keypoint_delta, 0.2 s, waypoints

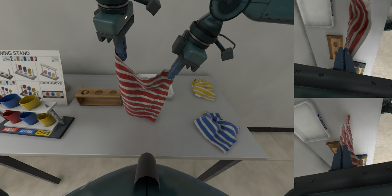R 81 196 326, -36 91 20, -9 18 -98, 2. L -76 137 340, -4 96 27, -28 25 -93, 2. Base. Head 0 43. Camera 478, 0 68 73, 100 0 0

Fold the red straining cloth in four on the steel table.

R494494503522509493524507502 L495511501505500497497503490
